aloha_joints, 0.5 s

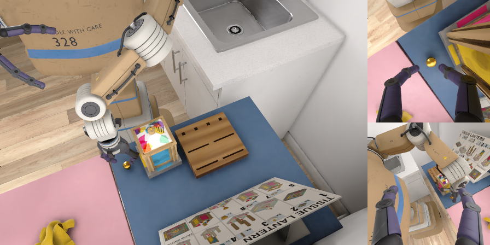R joints 99 46 -42 133 -65 28 -134, 273 -70 428, 8 82 -56, 94 -25 -24, 126, tips 0 -74 146, 0 74 147. L joints 101 -15 -123 66 -60 21 70, 409 16 59, 1 0 -100, 26 97 0, 40, tips 0 29 146, 0 -28 146. Torso joints 519. Base. Camera 800 174 872, -51 8 -85, 22 98 -4
[1.755, -0.264, -2.148, 1.160, -1.044, 0.374, 1.217, 0.32, 0.000, 0.029, 0.146, 0.000, -0.028, 0.146, 1.736, 0.810, -0.741, 2.322, -1.128, 0.486, -2.344, 1.00, 0.000, -0.074, 0.146, 0.000, 0.074, 0.147, 0.519, 0.000, 0.000, 0.000]

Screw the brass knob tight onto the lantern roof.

[1.722, -0.263, -2.147, 1.123, -1.056, 0.372, 1.190, 0.32, 0.000, 0.029, 0.146, 0.000, -0.028, 0.146, 1.736, 0.810, -0.741, 2.322, -1.128, 0.485, -2.345, 1.00, 0.000, -0.074, 0.146, 0.000, 0.074, 0.147, 0.519, 0.000, 0.000, 0.000]
